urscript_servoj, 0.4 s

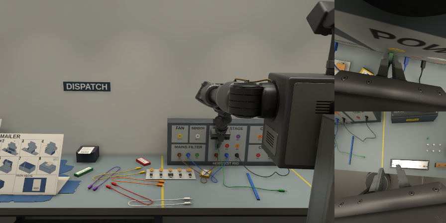R joints 125 76 -101 132 -79 9 130, 431 -395 412, 38 20 -90, 34 -94 -6, 30. L joints 86 16 -120 57 -44 -8 140, 741 238 143, 46 4 -89, 8 -100 0, 11. Torso joints 917. Base. Camera -763 466 683, 97 5 -22, 6 -100 2
servoj([2.1889, 1.3234, -1.7645, 2.3069, -1.3855, 0.1657, 2.2769]) # right
rq_move(186) # right
servoj([1.4973, 0.2826, -2.0890, 0.9914, -0.7711, -0.1433, 2.4469]) # left
rq_move(230) # left
set_torso([0.917])
set_base([0.000, 0.000, 0.0000])

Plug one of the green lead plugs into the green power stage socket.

servoj([2.1955, 1.3293, -1.7608, 2.3190, -1.3902, 0.1693, 2.2838]) # right
servoj([1.5417, 0.3569, -2.0635, 1.1843, -0.7889, -0.2592, 2.5022]) # left
rq_move(186) # left
set_base([0.001, 0.000, -0.0017])
